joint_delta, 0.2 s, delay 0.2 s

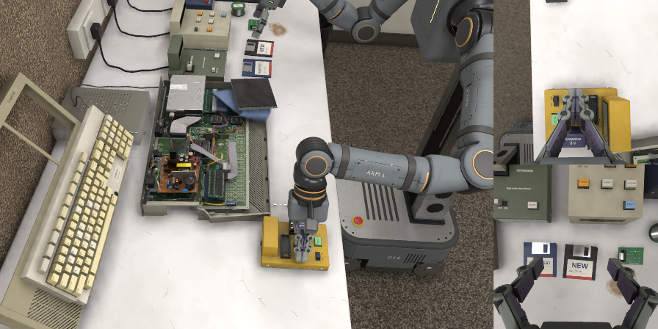R joints 24 0 106 1 -110 0, 568 -217 91, 35 0 -94, 0 -100 0, 106. L joints 6 62 92 40 -97 89, 440 583 56, 0 37 -93, 100 0 0, 0. Torso joints 597. Camera 566 1093 926, 0 -65 -76, -100 -5 4

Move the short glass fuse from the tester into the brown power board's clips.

R501499499498500499500 L498490501490501501500
